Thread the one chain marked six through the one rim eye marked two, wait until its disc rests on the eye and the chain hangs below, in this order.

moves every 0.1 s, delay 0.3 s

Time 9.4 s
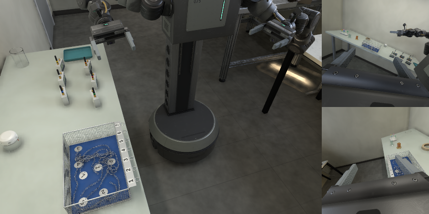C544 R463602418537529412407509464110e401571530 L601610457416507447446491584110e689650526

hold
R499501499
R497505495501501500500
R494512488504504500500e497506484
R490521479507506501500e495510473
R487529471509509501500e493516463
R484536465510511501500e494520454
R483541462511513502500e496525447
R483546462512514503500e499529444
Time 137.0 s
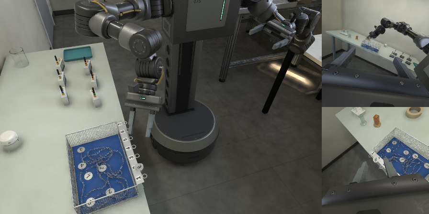C544 R482644363484571431403500522046e441581438 L601610457416507447446490584110e689650526

hold
hold
hold
hold
hold
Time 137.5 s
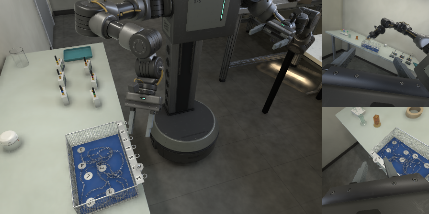C544 R482644363484571431403500522046e441581438 L601610457416507447446490584110e689650526

hold
hold
hold
hold
hold
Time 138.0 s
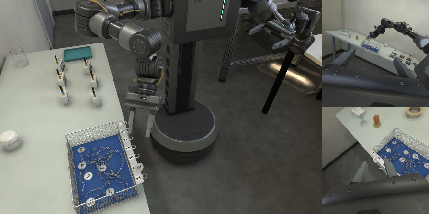C544 R482644363484571431403500522046e441581438 L601610457416507447446490584110e689650526

hold
hold
hold
hold
hold
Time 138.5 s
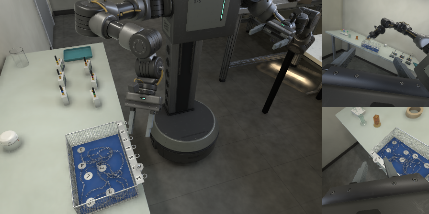C544 R482644363484571431403500522046e441581438 L601610457416507447446490584110e689650526

done
